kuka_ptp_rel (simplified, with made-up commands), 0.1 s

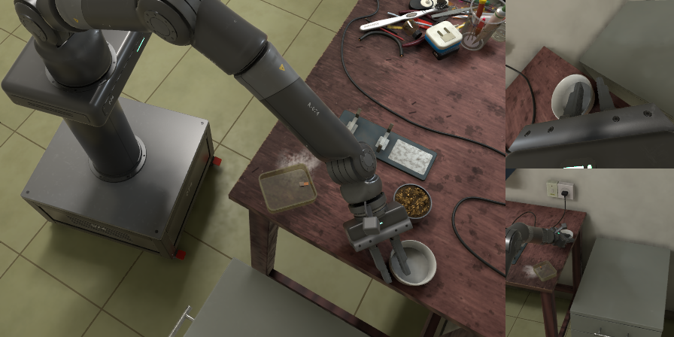R joints 15 55 3 75 -99 28 -51, 863 -297 25, 60 -60 -53, -77 -61 -18, 27. Camera 686 -593 928, -14 42 -90, 95 30 -1

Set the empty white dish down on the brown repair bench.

PTP_REL {A1 -0.20, A2 -1.00, A3 -0.02, A4 1.13, A5 0.02, A6 0.16, A7 0.19}
GRIP(66.9)
